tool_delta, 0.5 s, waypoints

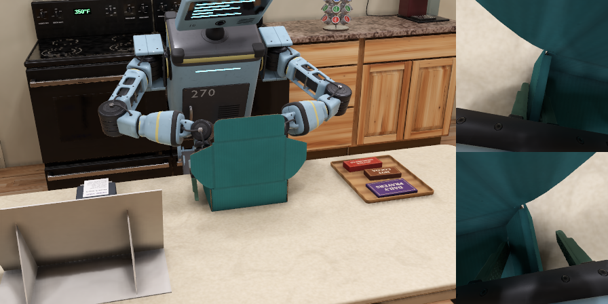R -76 786 1439, 9 90 -42, -98 0 -20, 78. L 157 796 1487, 8 91 -40, -98 0 -20, 13. Base. Camera 1559, -1 40 91, 100 3 0

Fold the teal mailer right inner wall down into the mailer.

R499499501500500500428 L500500501501501500583 B500500500
